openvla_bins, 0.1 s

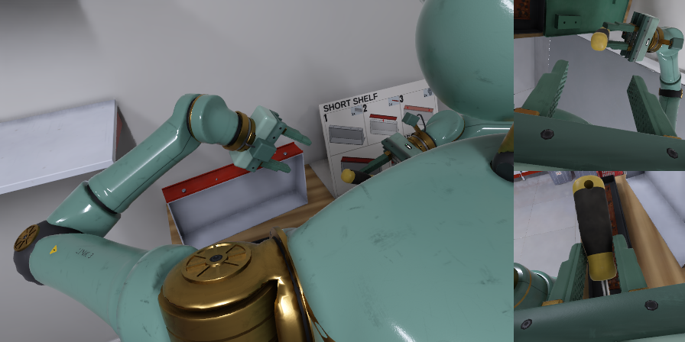R 269 14 717, -84 53 9, -32 -62 71, 28. L 75 -34 605, 79 25 56, 52 -75 -41, 61. Base. Camera 1568, -7 -75 -66

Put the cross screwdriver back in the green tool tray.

147 132 137 131 133 123 0 128 128 128 128 128 128 141 128 128 128
